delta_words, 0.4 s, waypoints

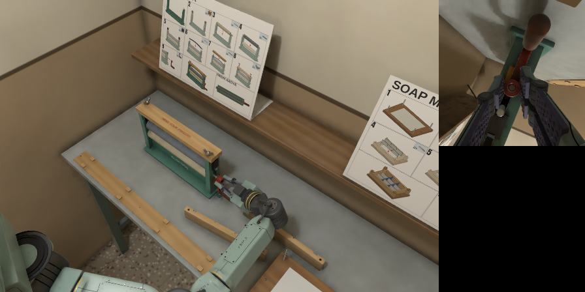R 1 1017 729, -57 39 72, -62 38 -69, 22. Base. Camera 1911, -1 75 66, 100 2 0

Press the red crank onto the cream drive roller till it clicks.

R left 8 up 1 away 7 tipaway 0 close 22 B500500500
